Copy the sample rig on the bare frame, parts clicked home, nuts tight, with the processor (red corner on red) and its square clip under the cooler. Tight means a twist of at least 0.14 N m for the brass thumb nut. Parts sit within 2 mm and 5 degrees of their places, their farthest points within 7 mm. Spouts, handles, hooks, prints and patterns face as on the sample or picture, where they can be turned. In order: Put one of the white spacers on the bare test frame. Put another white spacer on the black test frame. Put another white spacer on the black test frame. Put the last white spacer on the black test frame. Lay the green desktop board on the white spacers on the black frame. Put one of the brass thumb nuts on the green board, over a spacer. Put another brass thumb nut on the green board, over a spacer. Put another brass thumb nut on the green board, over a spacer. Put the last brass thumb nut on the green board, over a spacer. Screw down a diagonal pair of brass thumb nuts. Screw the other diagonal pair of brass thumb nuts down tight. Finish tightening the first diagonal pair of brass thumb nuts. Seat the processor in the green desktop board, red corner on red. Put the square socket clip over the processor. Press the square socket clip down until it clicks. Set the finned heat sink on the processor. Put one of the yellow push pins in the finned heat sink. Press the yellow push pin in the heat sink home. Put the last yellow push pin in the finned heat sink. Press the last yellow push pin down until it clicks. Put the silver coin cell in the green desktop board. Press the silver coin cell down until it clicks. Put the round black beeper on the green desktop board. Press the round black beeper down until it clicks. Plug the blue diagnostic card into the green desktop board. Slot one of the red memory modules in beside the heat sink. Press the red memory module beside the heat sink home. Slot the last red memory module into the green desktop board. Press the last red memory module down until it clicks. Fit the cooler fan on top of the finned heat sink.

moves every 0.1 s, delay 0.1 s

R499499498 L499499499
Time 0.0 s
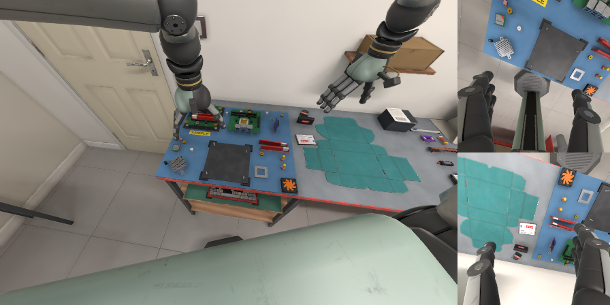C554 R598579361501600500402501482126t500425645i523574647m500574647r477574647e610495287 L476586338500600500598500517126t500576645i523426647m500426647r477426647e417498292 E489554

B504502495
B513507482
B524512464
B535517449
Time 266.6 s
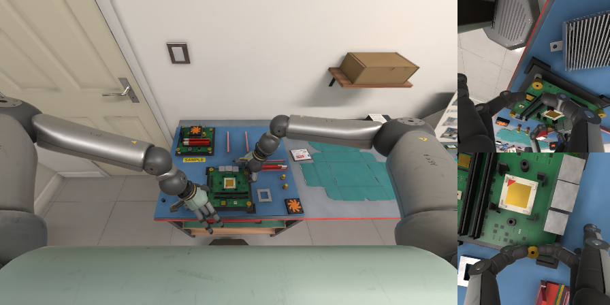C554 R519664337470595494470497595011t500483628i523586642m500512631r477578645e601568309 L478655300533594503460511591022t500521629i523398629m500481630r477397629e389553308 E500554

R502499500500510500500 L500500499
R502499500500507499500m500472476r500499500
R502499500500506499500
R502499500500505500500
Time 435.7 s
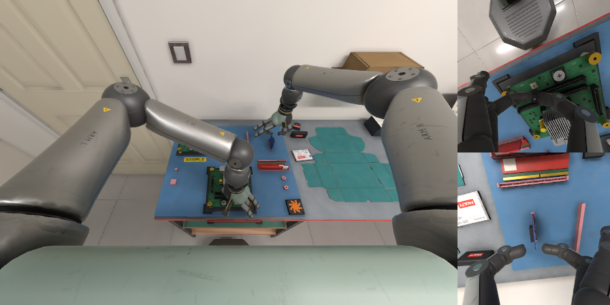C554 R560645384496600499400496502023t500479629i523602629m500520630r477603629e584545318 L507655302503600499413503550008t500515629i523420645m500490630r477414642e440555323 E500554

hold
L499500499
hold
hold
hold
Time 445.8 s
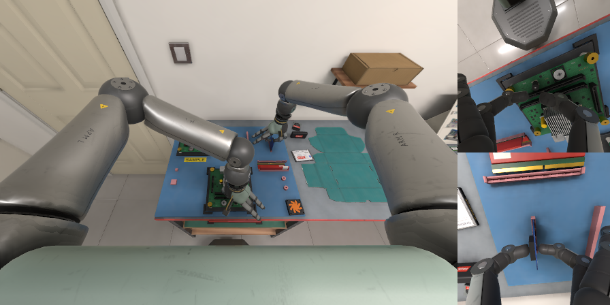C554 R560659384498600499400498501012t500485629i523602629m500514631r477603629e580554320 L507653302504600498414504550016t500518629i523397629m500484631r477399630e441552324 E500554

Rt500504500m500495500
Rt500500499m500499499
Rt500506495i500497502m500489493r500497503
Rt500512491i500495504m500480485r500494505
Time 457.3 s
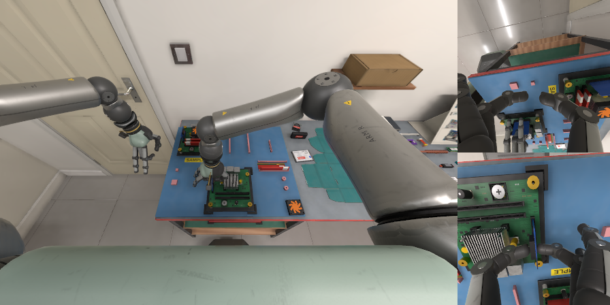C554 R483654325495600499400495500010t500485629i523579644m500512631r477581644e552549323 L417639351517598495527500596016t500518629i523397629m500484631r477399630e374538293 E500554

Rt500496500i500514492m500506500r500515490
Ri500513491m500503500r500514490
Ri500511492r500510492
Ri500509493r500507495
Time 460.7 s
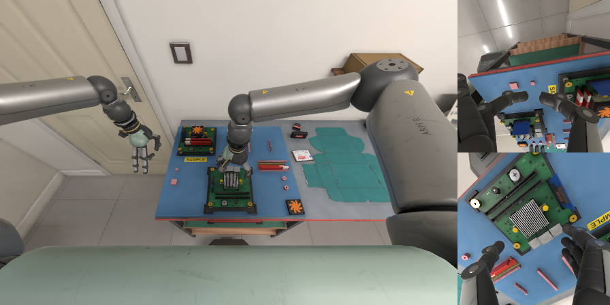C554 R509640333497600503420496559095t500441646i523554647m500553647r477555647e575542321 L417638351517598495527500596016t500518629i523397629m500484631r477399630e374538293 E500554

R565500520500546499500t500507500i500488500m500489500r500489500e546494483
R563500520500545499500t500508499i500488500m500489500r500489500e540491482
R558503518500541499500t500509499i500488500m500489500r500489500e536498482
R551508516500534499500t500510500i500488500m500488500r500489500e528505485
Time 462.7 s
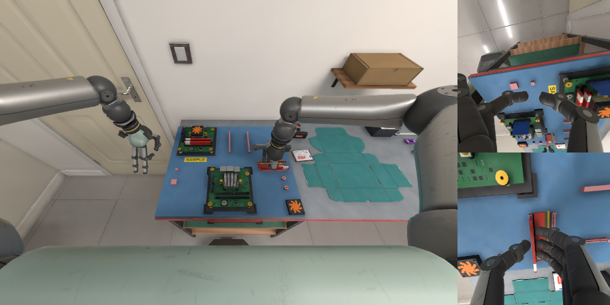C554 R548652346501600503500497600011t500485643i523514645m500513646r477514646e604549309 L417638351517598495527500596016t500518629i523397629m500484631r477399630e374538293 E500554

hold
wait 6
R500503499
R499509499500501501500
R499514498
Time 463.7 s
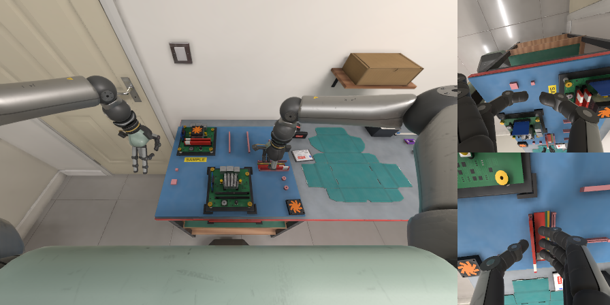C554 R548653346501600503500497600016t500482645i523516646m500516647r477516647e604549310 L417638351517598495527500596016t500518629i523397629m500484631r477399630e374538293 E500554

R500515498
R500513499
R500509499
R500504499
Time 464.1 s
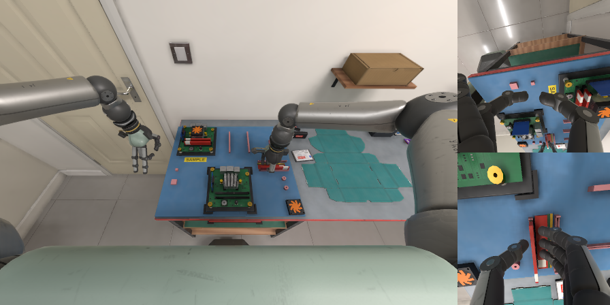C554 R548659345500600503501497600017t500482645i523516646m500516647r477516647e603553310 L417638351517598495527500596016t500518629i523397629m500484631r477399630e374538293 E500554

hold
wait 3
Rt500503500i500497500m500496500r500496500
Rt500505500i500495500m500495500r500495500
Rm500495500r500495500
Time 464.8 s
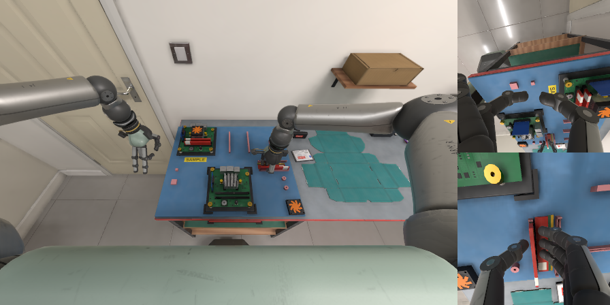C554 R548660345500600503501497600016t500482645i523516647m500516647r477516647e603554310 L417638351517598495527500596016t500518629i523397629m500484631r477399630e374538293 E500554

Rt500505500i500495500m500495500r500495500
Rt500505500i500495500m500495500r500495500
Rt500505500i500495500m500495500r500495500
Rt500499500i500495500m500494500r500499500
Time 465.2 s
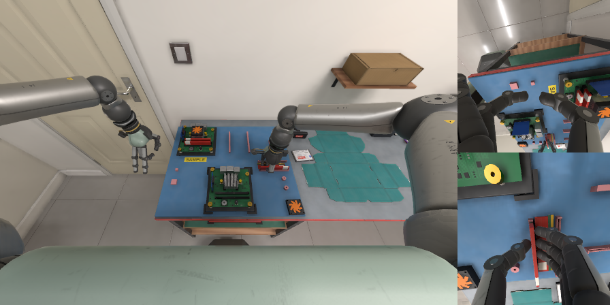C554 R548660345500600503501497600005t500487645i523510647m500510647r477510647e603554310 L417638351517598495527500596016t500518629i523397629m500484631r477399630e374538293 E500554

Rt500504498i500498499m500497499r500497499
Rt500513494i500495497m500494497r500493497
Rt500521489i500492495m500492495r500490495
Rt500522489i500491496m500490495r500489495 L500497496
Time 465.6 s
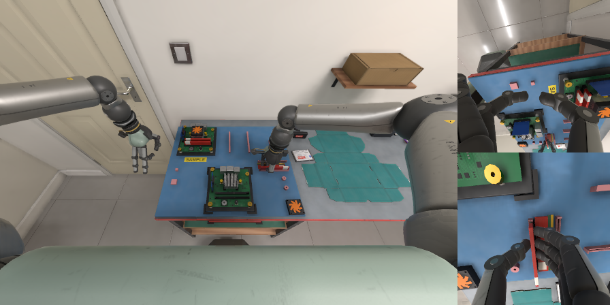C554 R548660345500600503501497600003t500488645i523508647m500508647r477509647e603554310 L417638351517598495527500596016t500518629i523397629m500484631r477399630e374538293 E500554

Ri500490496 L500495492500499500500
R500496499m500489495 L500495481500495500500
R500490499 L501497465500491500500
R500484499 L500498449501486500500
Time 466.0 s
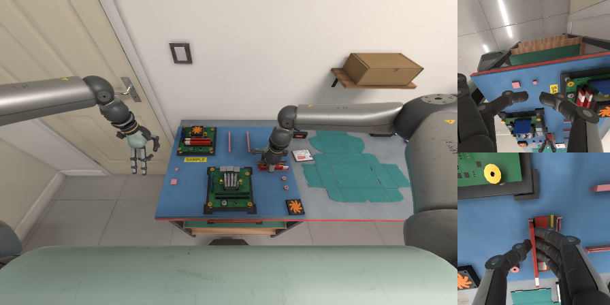C554 R548660345500600503501497600001t500489644i523508646m500508647r477508647e603554310 L417637348517598496524500597016t500518629i523397629m500484631r477399630e371538289 E500554

R500479498 L499498439501483500500
R501478498 L499499436500483500500
R501477499e502487499 L500499440500484500500
R501477499e502485499 L501500447499486500500
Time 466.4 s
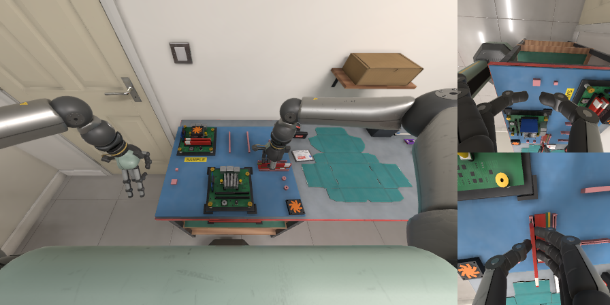C554 R548652345500600504501496600001t500489644i523508646m500508647r477508647e605550309 L416637324518598501501499600016t500518629i523397629m500484631r477399630e359543269 E500554

R499478497e501488499 L501500458499489500500
R496482496500495500500e498490500 L500501471500493500500e495507476
R495487494500487500500 L500502483500497500500
R493490492500476500500 L501502491
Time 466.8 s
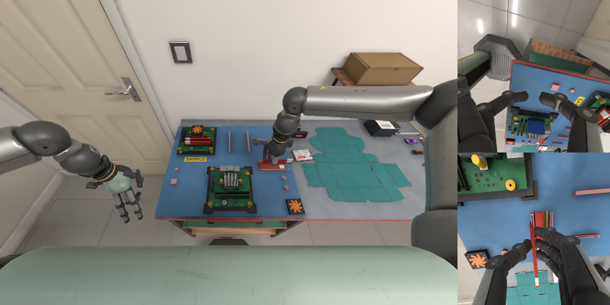C554 R547643345500600504499496600001t500489644i523508646m500508647r477508647e605544309 L416637306517598504484498599016t500518629i523397629m500484631r477399630e354548252 E500554

R491495490500465500500
R489496488500458500500e496491502
R489498487500456500500
R489498487500456500500
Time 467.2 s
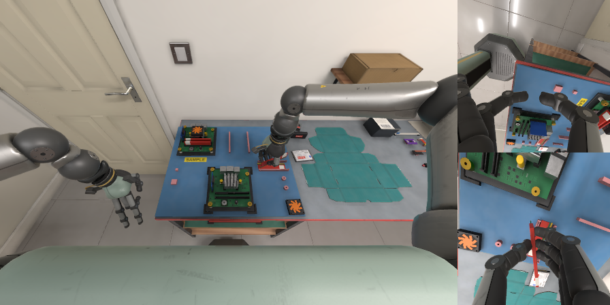C554 R542640341498600503453496588001t500489644i523508646m500508647r477508647e604541309 L416638304517598504483499599016t500518629i523397629m500484631r477399630e353549250 E500554

R489499487500455500500
R489500488500455500500e493492504
R489500488500454500500
R489499487500455500500
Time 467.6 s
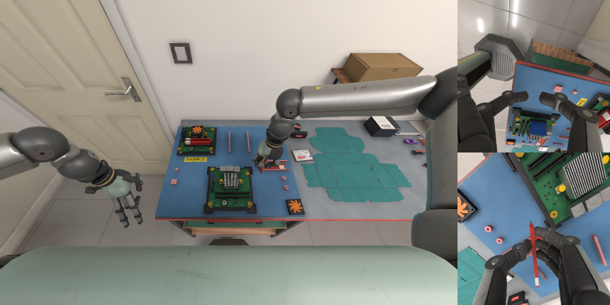C554 R537640336497600501408497540001t500489644i523508646m500508647r477508647e602538311 L416637304517598504483499599016t500518629i523397629m500484631r477399630e353549251 E500554

R488499487500455501500
R488499488500456501500e489493505
R489499487501456500500e485492506
R489499487501454500500e484493506
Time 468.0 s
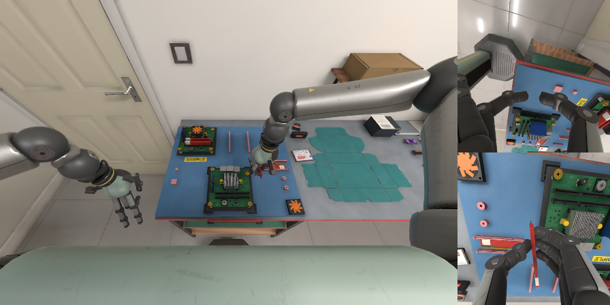C554 R532640331496600499403496475001t500489644i523508646m500508647r477508647e597536313 L416638304517598504483499599016t500518629i523397629m500484631r477399630e354549251 E500554

R489500487500455500500e487492505
R489499487500455501500e484493505
R489499487500456501500e484493505
R489499488500457500500
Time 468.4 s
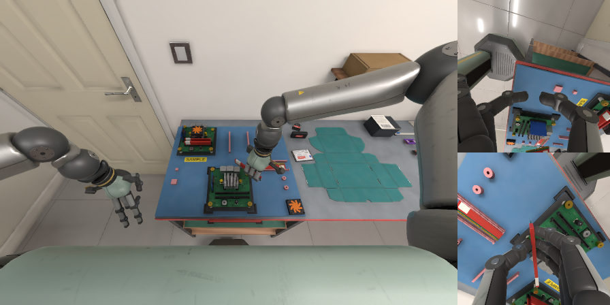C554 R527640326498600497441496419001t500489644i523508646m500508647r477508647e591532315 L416638304517598504483499599016t500518629i523397629m500484631r477399630e354549251 E500554

R490500489500460500500
R488499487500470501500
R485499483500484501500
R483501481501493500500
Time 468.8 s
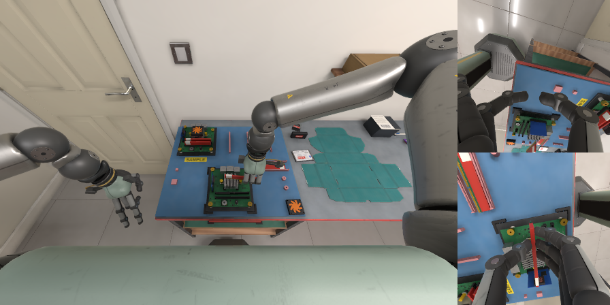C554 R522640321500600496493496400001t500489644i523508646m500508647r477508647e585530317 L416638304517598504483499599016t500518629i523397629m500484631r477399630e354549251 E500554

R482503480
R485508484
R492517491e487511505
R499520496
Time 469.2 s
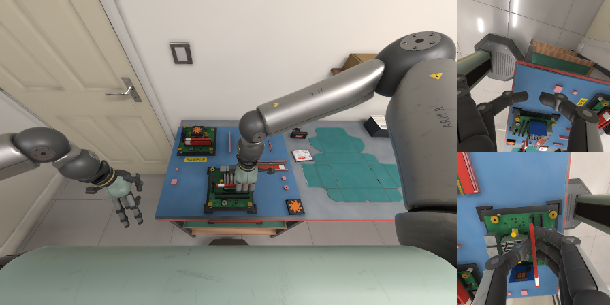C554 R514642314500600497500497400001t500489644i523508646m500508647r477508647e577532320 L416638304517598504483499599016t500518629i523397629m500484631r477399630e354549251 E500554

R501515499
R501509499
hold
hold
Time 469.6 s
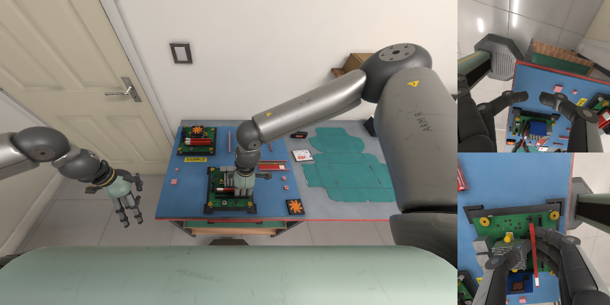C554 R513649313500600497499497400001t500489644i523508646m500508647r477508647e574536321 L416638304517598504483499599016t500518629i523397629m500484631r477399630e354549251 E500554

hold
hold
hold
R502499500499500499500
R503499500498500497500
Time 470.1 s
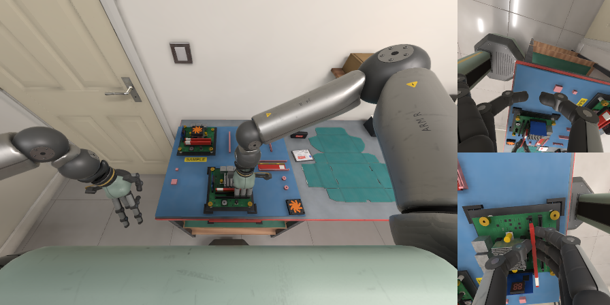C554 R513649313500600497499497400001t500489644i523508646m500508647r477508647e574536321 L416638304517598504483499599016t500518629i523397629m500484631r477399630e354549251 E500554

R504500501497500495500
R504500501496500494500
R504500501497500494500
R503500500498500496500
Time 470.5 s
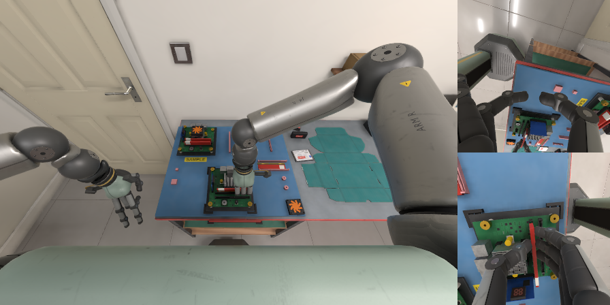C554 R515649314507599492499492400001t500489644i523508646m500508647r477508647e571536321 L416638304517598504483499599016t500518629i523397629m500484631r477399630e354549251 E500554

R502501500
R501503499500500499500
R499503498
hold
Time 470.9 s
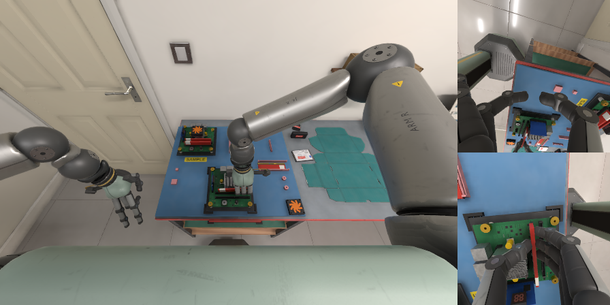C554 R515650314511599490499491400001t500489644i523508646m500508647r477508647e568537322 L416638304517598504483499599016t500518629i523397629m500484631r477399630e354549251 E500554

R498500498
R498500497
R498500497
R498500498
